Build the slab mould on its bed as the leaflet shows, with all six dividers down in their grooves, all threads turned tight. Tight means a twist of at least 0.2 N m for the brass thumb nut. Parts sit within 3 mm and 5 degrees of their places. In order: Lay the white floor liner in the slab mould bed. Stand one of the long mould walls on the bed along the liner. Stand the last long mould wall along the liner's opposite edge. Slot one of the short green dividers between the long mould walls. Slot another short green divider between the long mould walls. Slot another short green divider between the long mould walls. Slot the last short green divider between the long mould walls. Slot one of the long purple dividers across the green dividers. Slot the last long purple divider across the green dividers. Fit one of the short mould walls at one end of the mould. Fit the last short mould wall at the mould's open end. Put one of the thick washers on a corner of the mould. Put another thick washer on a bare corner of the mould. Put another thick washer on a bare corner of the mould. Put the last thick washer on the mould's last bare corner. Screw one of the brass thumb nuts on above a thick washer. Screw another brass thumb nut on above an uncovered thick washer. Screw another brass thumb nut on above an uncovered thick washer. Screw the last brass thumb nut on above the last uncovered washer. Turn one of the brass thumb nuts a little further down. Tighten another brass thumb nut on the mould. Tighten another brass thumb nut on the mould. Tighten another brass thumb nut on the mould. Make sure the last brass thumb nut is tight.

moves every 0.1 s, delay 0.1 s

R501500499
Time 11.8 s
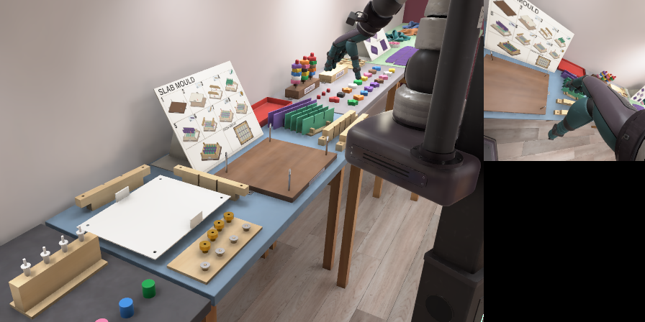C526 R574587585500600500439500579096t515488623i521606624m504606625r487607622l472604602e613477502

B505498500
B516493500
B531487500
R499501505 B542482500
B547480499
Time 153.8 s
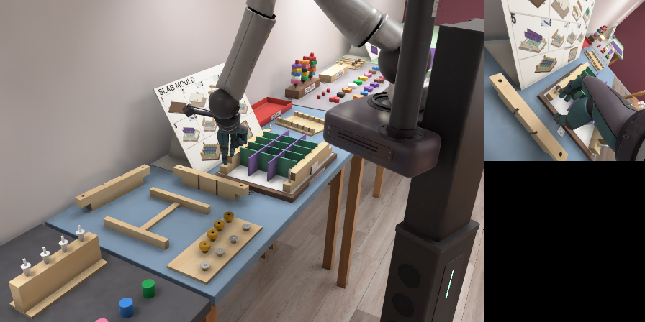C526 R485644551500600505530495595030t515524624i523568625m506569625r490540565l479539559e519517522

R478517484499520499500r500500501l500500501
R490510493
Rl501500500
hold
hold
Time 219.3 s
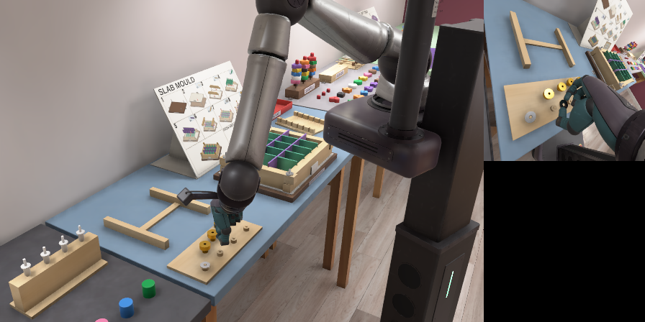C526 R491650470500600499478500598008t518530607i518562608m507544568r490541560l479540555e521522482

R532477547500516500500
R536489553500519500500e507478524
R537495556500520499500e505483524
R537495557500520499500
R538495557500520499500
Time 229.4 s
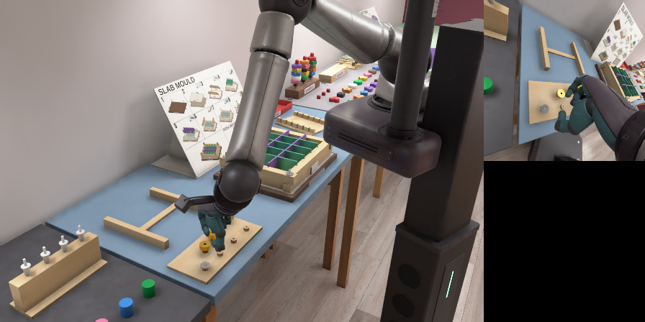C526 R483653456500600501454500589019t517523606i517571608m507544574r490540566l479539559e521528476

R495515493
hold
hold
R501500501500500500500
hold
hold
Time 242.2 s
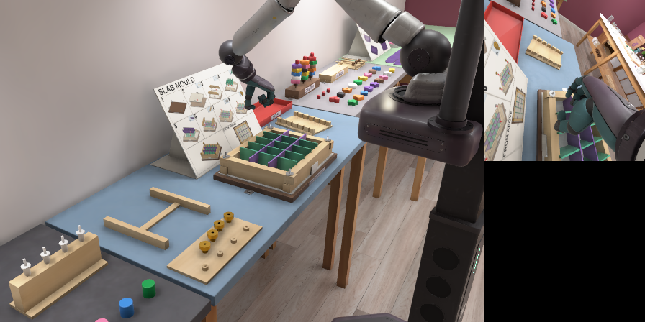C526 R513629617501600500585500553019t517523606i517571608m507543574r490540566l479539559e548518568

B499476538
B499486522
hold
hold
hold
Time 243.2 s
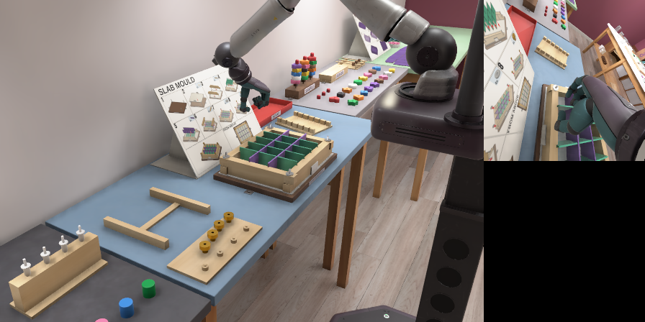C526 R510629614501600500581500559020t517523607i517571609m506543575r490540566l479539559e549518568

Rt500478517i502526517m498526543
Rt499470514i504530511m499549546
Rt499474505i506521503m500558530
Rt498485499i506509499m502535510
Rm502520500
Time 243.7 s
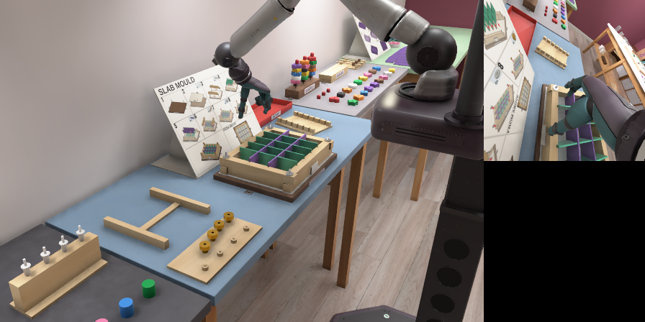C526 R510629614501600500581500559096t516490624i522605624m505599626r490540566l479539559e549518568

hold
hold
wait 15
Ri500503499
hold
hold
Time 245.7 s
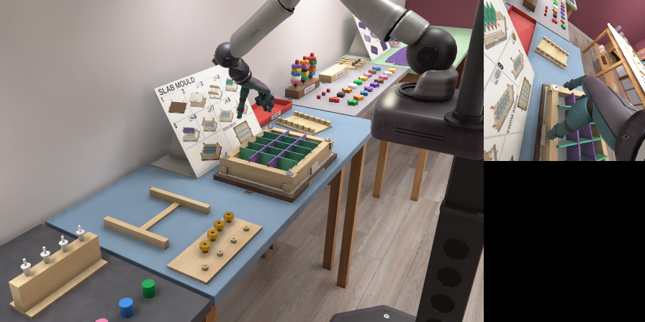C526 R510629614501600500581500559096t515488623i524604625m507606625r490540566l479539559e549518568

hold
hold
R499502486500491500500t500517501i500488500m500487500
R496505471500481500500i500488500
R493508453500471500500t500515501i500488500m500488500
R491509444500465501500t500513500i500488500m500488500
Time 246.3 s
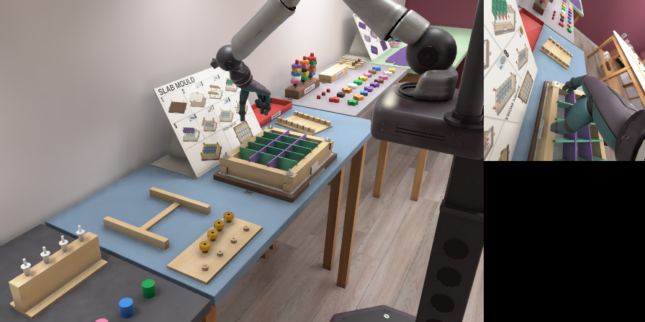C526 R509631606501600500568499573074t515504624i524593625m506594625r490540566l479539559e549515563

R490510438500461501500t500515500i500486500m500488500e498482462
R490510437500460500500t500514500i500487500m500488500e497485461
R491510437500460500500t500511500i500488500m500488500e497488461
R491511438500460500500t500502500i500495500m500488500e497491463
R491511438500459501500t500501500i500495500m500495500e498493463
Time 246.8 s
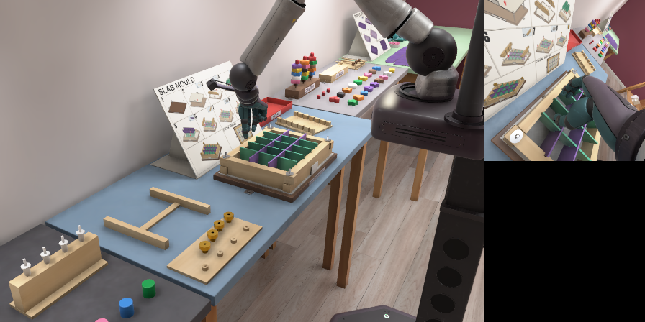C526 R504636578500600501514499599039t515521624i524574625m506575625r490540566l479539559e548508546

R491511438500459500500t500498500i500499500m500499500e498495463
R491510438499460500500t500504500i500497500m500500499r500500499e498497464
R491510438499460500500t500502500m500497500r499500500e498499465
R491511438499460501500t500504500m500498500r500500499
R491511437500460501500t500501500m500498501r500500501
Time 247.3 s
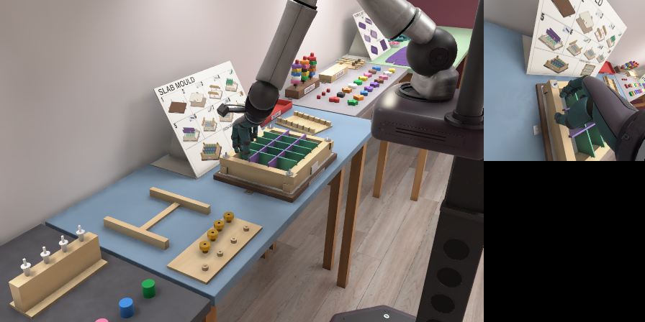C526 R500641550500600500453500588034t515522624i524571625m506572625r490540566l479539559e547507530

R491511438500460501500r500500501
R491511438500460500500r500500501
R491511438499460500500
R490511438499460500500r500500499
R490511438499460501500
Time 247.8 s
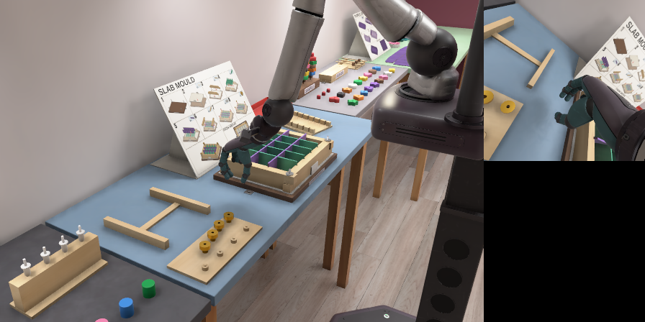C526 R496647520500600500408500539033t515523625i524571625m506571626r490540566l479539559e546510522

R490512441499461501500
R492515452499469501500
R494517467499478501500
R497513482499488501500
hold
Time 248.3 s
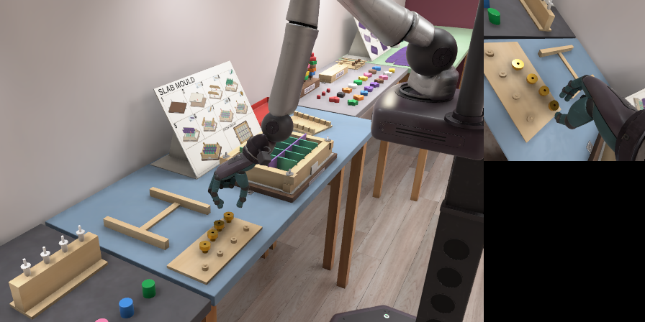C526 R493653503500600500400500503033t515523625i524571625m506571626r490540566l479539559e541517523

hold
R501499501500500500500
hold
hold
R500506501
R500512502
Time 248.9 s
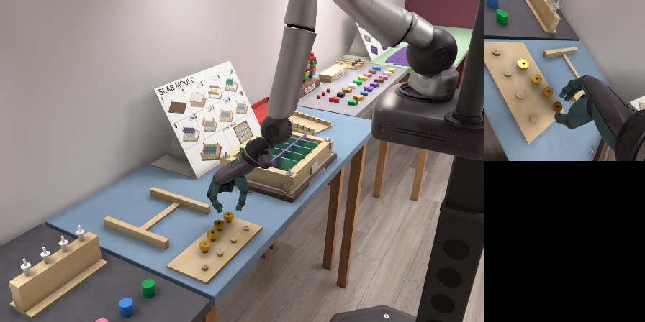C526 R493654502500600500400500501033t515523625i524571625m506571626r490540566l479539559e540518523

R500517502
R501516502500500501500
R501511501
hold
hold
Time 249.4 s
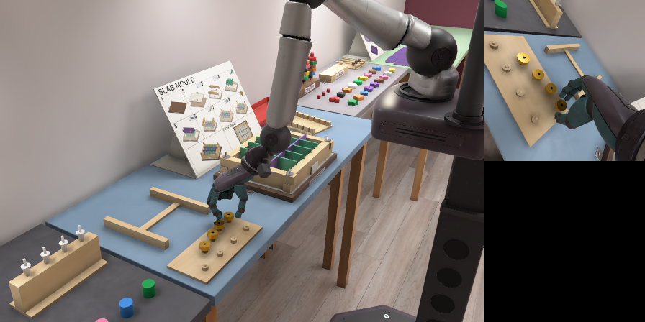C526 R492660503500600500400500501033t515523625i524571625m506571626r490540566l479539559e537524524

hold
Rt500505500i500495500m500494500
Ri500490500
Rt500505500i500495500m500494500
Rt500505500i500495500m500495500
Rt500505499m500497499
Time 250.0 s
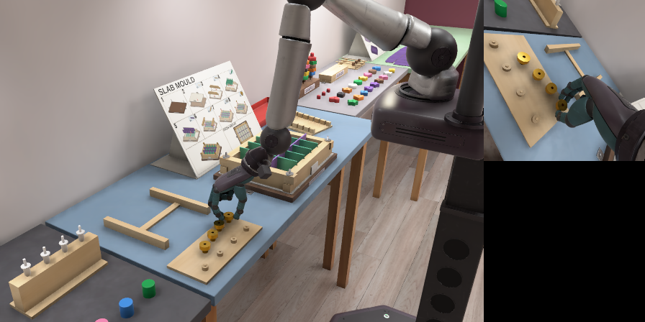C526 R492660503499600500400499501022t515527625i524565625m506564626r490540566l479539559e537524524

Rt501516495i499491498m499493497r500500498l500500498
Rt503526490i498487495m499489494r500500497
Rt502523492m499491496l501500497
Rt502521493i498486495m500490496r500500497
Rt502519494m500491497r500500497l501501498
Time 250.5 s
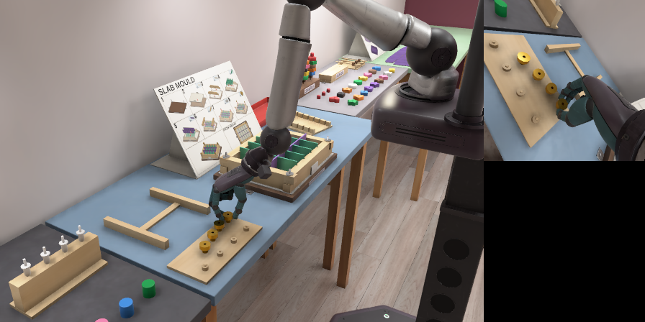C526 R492660503499600500400499501017t515531624i524564625m506562624r490540563l479539557e537524524

Ri498487496l500500498
Rt503518494m500492497r500500497l500500498
R502498500t503517495i498489497m500493498l500500498
R501494500t503516495m500494498r500501497l500501498
R501487500t502515496l500501498
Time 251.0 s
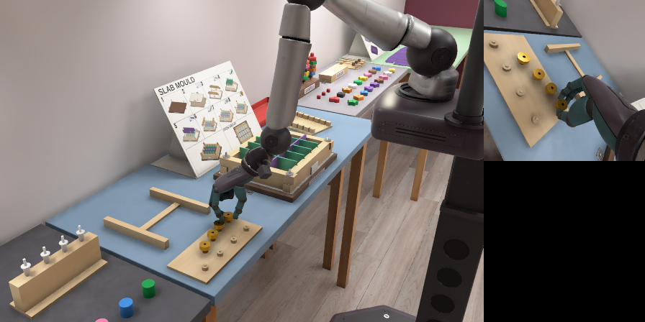C526 R493660503499600500400499501018t515530624i525564626m506562625r490540559l479540553e537524524

R501474501t502514496i498490497r500501498l500501498e512478500
R502462503500498500500t502513496m500495498e518468504
R501454514500489500500t502512496i498491497m500496498r499501499l500501499
R500453526500478500500t502512497
R500465538500469499500i498492498r499501499
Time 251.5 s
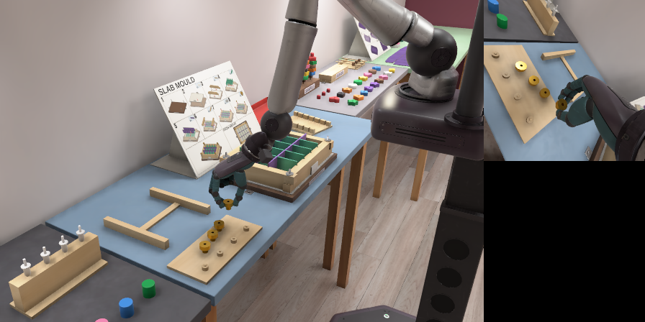C526 R492646505499600500400499494018t515529624i524563625m506561625r490541557l478542551e545511532

R500478544500464499500t502514496i498491497r500501499
R500488546500462500500t502516495m500496498r500502499
R499490547499461500500t502515496
R499491548499461501500i498490497
R498490553500458501500t502515496
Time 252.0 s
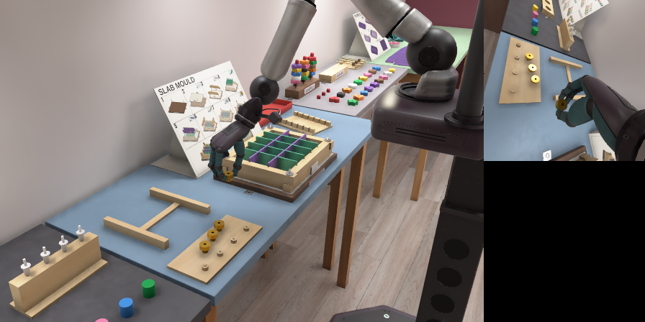C526 R492638525501600500422501438018t515530624i524563625m507562625r490543556l478542551e556517578

R497489559500454501500t502516495m499495498
R497488564500450501500
R498488566499448500500i499489497
R499491565499448500500
R499495563499448499500
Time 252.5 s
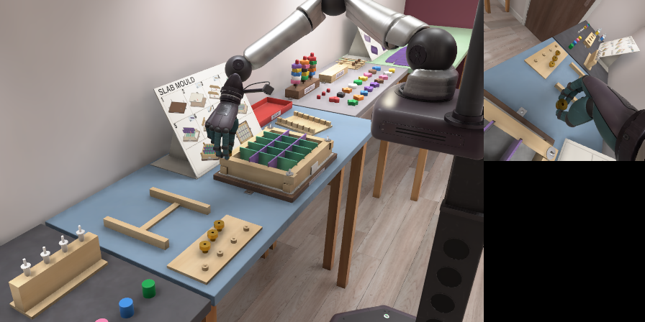C526 R490633552499600501485501401018t515530624i524564626m506562625r490543556l478542551e567544602

R500505552499456499500
R500516537500468499500
R501519520500482499500t502514496m500495499
R501513509500491499500
hold
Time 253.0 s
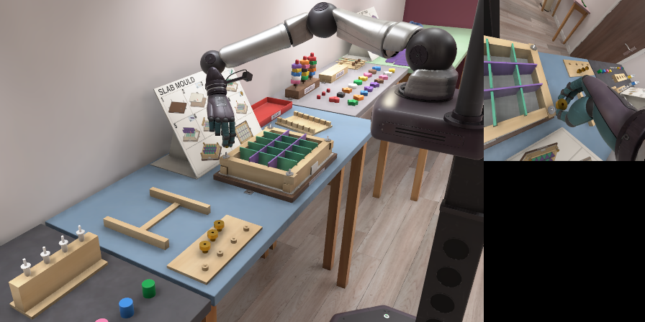C526 R489637567499600500529500404018t515530624i524564626m506561625r490543556l478542551e560555598

Rm500496498
R501500500501500500500t502513496
Rt502512497i498490497m501497499
R501503500
R500508500
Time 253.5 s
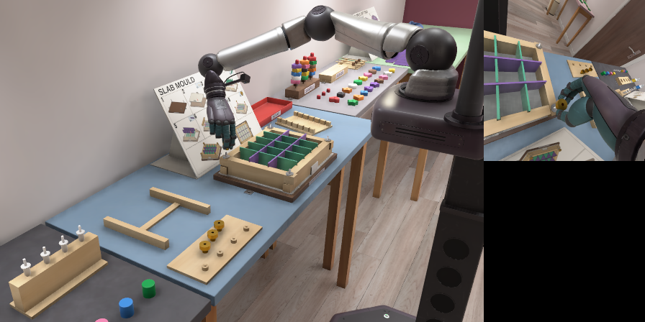C526 R489638567500600500531500405018t515529624i524563626m507562625r490543556l478542551e559555598

R499512500501500500500
R499513500
R501510499
hold
R501503500
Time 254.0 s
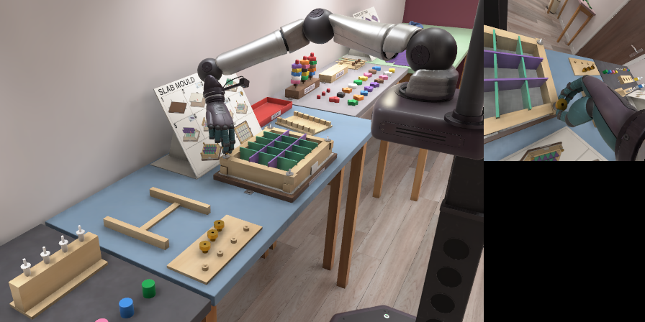C526 R488643567500600501531501405018t515529624i524563626m507561625r490543556l478542551e558558597

Rt502511497i498491497m499498499
R502499501
hold
R502500501
R503501501t503512497i498489497m500496498
R504501501500508500500m500495498
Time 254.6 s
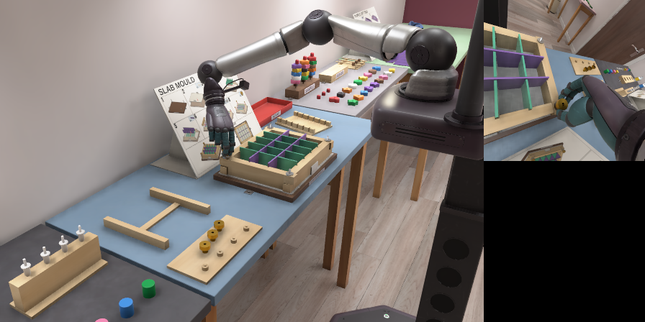C526 R488643567500600501530501405018t515530624i523564626m506562625r490543556l478542551e558558597

R503501501500519500500i498489496
R503501501500535500500t504513496
R503500501499551501500
R503500501499562501500
R503500501499567501500t505515496i499488496m500494498
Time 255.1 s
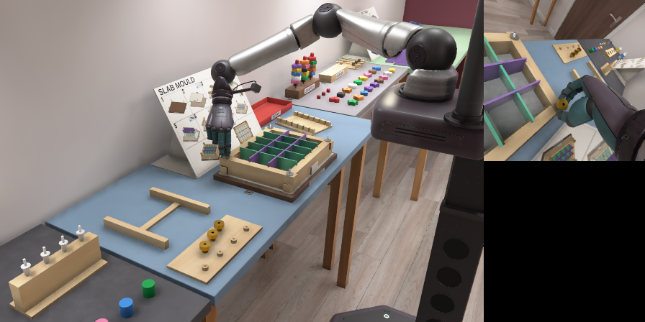C526 R488644567500600502466502406018t514530624i523564625m506562625r490543556l478542551e569551605

R502500500499568501500t505516496i498487496
R502500498499568501500t505516495m500493497
R503501498499566501500i498487496
R503501497499563501500t504516495m500495498
R502501498500560501500
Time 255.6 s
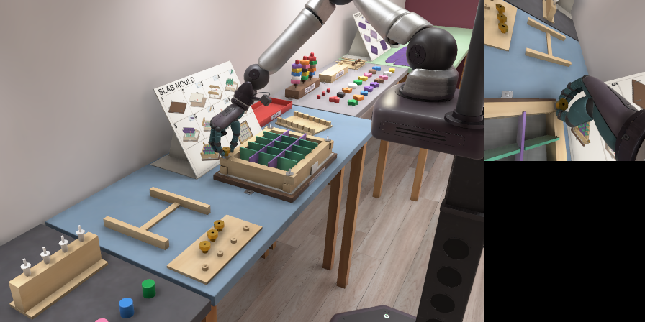C526 R489644568501600500405501469018t514530624i523563625m506561625r490543556l478542551e567524594

R502500499501558501500
R502499500502556501500e447471391
R500496500502550501500
R500495501502543501500t505512497i498490497
R500495501502537501500m500497499
